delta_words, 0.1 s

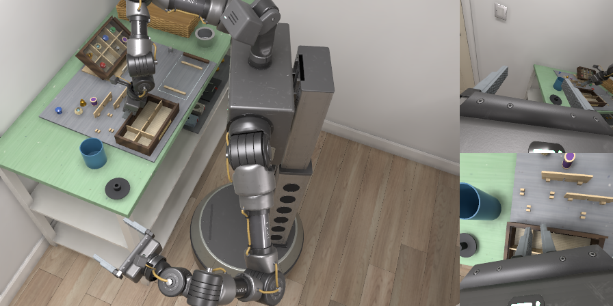R -327 1296 1051, -41 91 2, 5 0 100, 18. L -259 1116 473, -83 7 55, 54 -7 84, 110. Base. Camera 1401, 4 83 56, 100 -4 0

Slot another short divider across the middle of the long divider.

R left 15 away 14 ccw 9 L right 0 B500500500
